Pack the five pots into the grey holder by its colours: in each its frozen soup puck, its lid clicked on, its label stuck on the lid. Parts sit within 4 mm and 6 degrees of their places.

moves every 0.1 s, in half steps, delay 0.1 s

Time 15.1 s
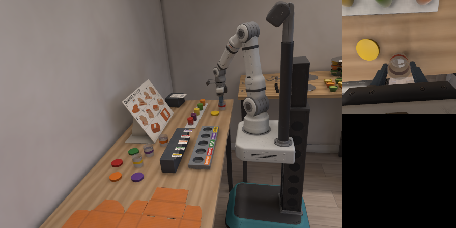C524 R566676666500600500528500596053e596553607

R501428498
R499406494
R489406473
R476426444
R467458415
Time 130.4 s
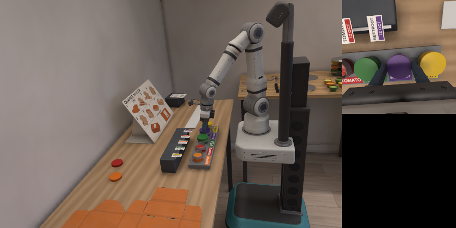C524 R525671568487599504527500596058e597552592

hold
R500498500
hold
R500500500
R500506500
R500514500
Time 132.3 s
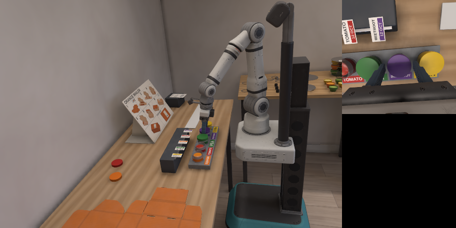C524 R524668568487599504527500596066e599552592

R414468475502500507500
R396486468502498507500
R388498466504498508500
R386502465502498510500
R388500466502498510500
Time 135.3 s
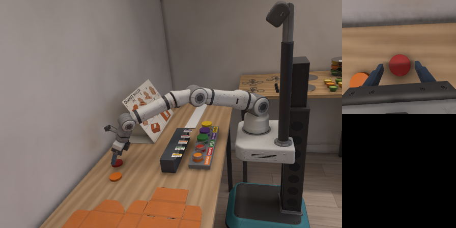C524 R405677532457590510522500598075e516615560

R497530503
R499526502
R500516503
R502506501
hold
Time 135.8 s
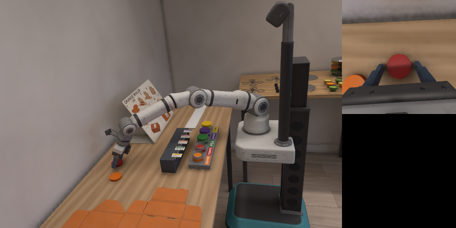C524 R404683532457590510522500598075e515617560

R500500500500500500480
hold
hold
hold
hold
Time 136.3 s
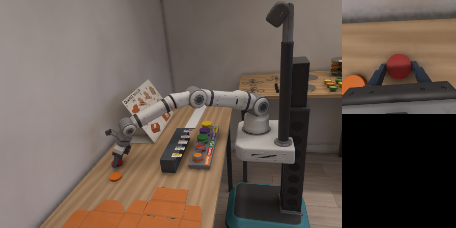C524 R404683532457590510522500598063e515617560

hold
R500498500500500500496
hold
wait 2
R501484498
R501464498
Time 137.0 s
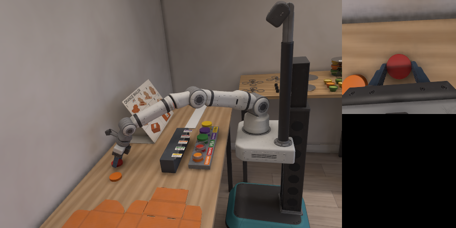C524 R404683532457590510522500598059e515617560

R500432500
R504412501
R523408501
R548420498
R578450497
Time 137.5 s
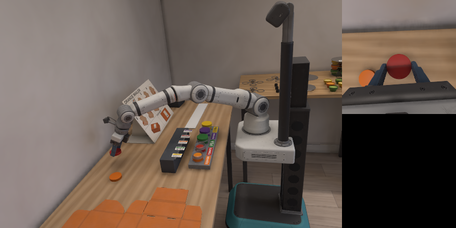C524 R407665532457590510522500598059e517611561

R601476498500502500500
R612494497
R615498497
R615502497
R613502498500502497500
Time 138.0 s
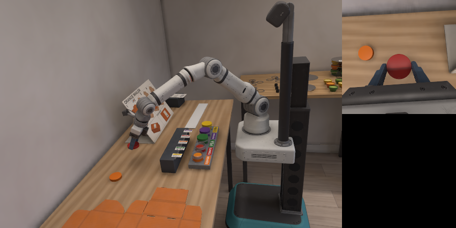C524 R434660532456589510523500597059e537583564

R612500497
R611500499
R612500497501502498500
R612500497
R612500497500502500500
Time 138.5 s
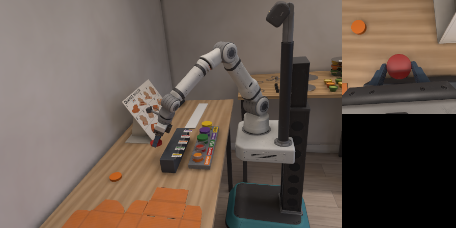C524 R463660531457590511524500597059e557567567

R611500499498502499500
R612498497
R612498497501502498500
R612500497
R609502497501502498500
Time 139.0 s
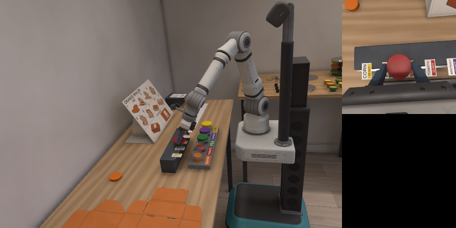C524 R492660531457590512526500597059e575558573

R603508498498502499500
R593518497498502499500
R564528499
R531530497
R508520499
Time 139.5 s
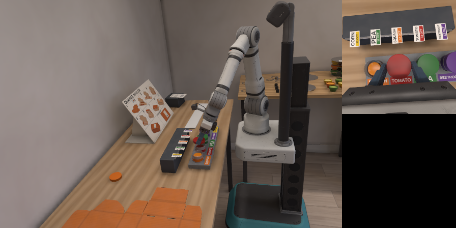C524 R514664531457590512527500596059e588554577

hold
R500500500
hold
R498500499500500500490
R499502502
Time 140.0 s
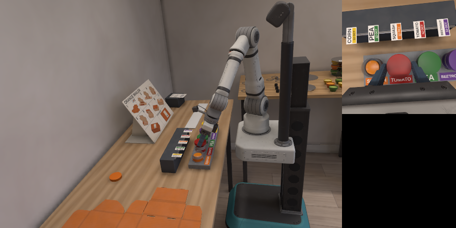C524 R514666530458590512527500596059e587555577

R497506503
R499516502
R498524499
R498524499
R499520502
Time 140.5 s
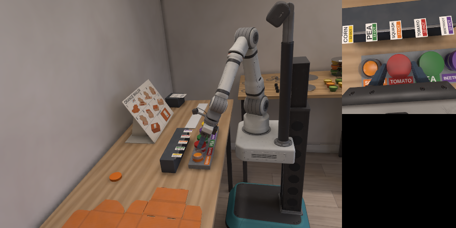C524 R514670530458590512527500596058e585555575

R497518503
R496524502
R496524502
R496522502
R497512503
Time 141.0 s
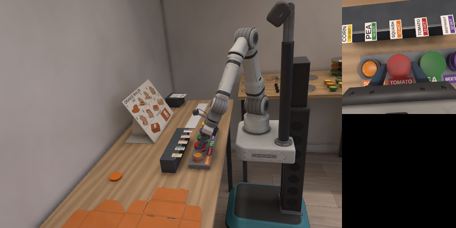C524 R514671531456589512527501596058e584556574

R499502502
R502492501
R502484501
R502484501
hold
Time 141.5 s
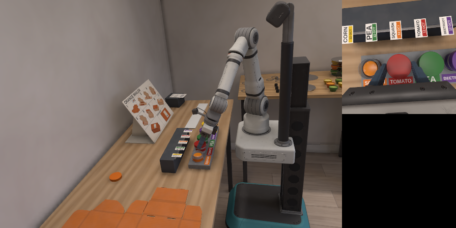C524 R514669531458590512527500596058e585555575

hold
hold
R498506499
R498514499
R498514499
R500508500500500500510
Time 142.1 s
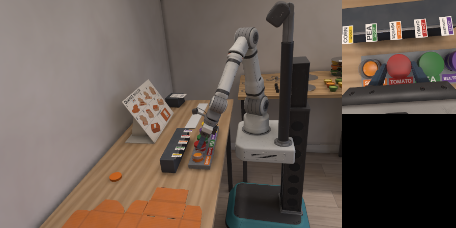C524 R514670531458590512527500596058e585555575

R500502500500500500508
R500502500
hold
hold
hold
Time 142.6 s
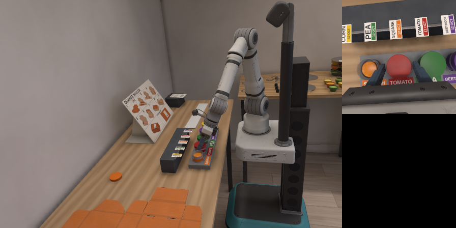C524 R514671531458590512527500596066e584556574

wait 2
R500484500
R496468499
R471454494500498500500
R443452487502494501509
R416468479500492503500
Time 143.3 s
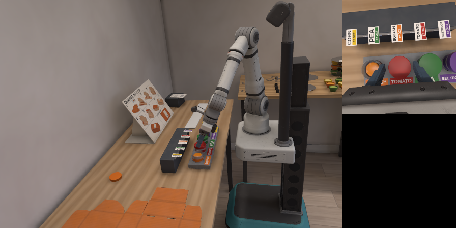C524 R512665530458590511527500596066e586555576

R398486475500490503500
R388498472500490503500
R388500472502490504500
R391500471501490506500
R389500470499488504500
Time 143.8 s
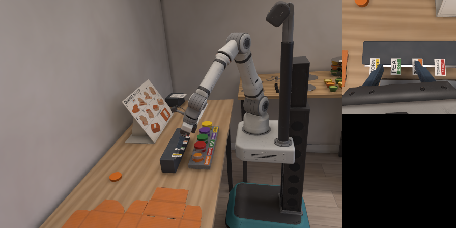C524 R486661524455589509519500598075e573560569

R388500472499488504500
R388500472501488506500
R388500472501488506500
R388500472499490504500
R390500473499490504500
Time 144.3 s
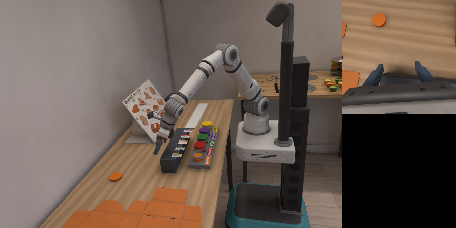C524 R461661517452588504509500600075e555570561

R391500471501488506500
R389500470502488504500
R389500470500490503500
R388502472499490504500
R392504473501488506500
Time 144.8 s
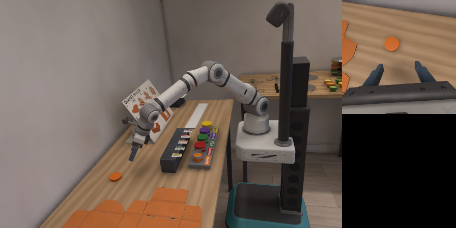C524 R429661509450586500499500600075e536588555

R410522477501490506500
R434542482499492504500
R462556489
R483560496
R494554498
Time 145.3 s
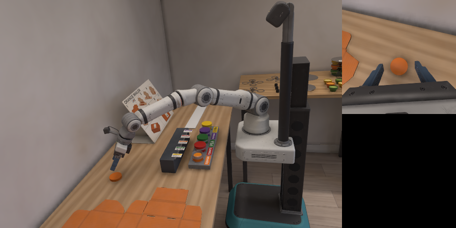C524 R409668504448585495491500600075e521614550

R498542499
R501522498
R503508500
hold
hold
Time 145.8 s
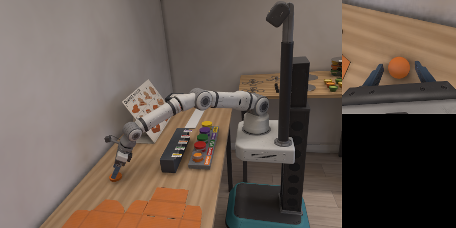C524 R408677503447585495491500600075e520617550

R500512500
R503522500
R504528498
R504526498
hold
